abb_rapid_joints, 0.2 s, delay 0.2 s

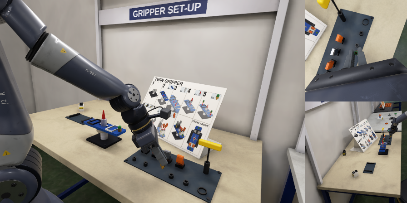R joints 25 5 118 -31 33 53, 367 -215 67, 28 -45 -85, -83 -56 2, 13. Torso joints 406. Base. Camera -42 -423 373, 82 51 -26, 54 -84 5
MoveAbsJ [25.4,5.5,117.8,-31.3,32.8,53.0], vmax, fine, tool0;
g_MoveTo 12.8;
Set_torso [405.7];
Set_base [0.0,0.0,0.0];

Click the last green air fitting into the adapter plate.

MoveAbsJ [16.3,-11.3,123.7,-14.2,44.7,27.3], vmax, fine, tool0;
g_MoveTo 0.0;
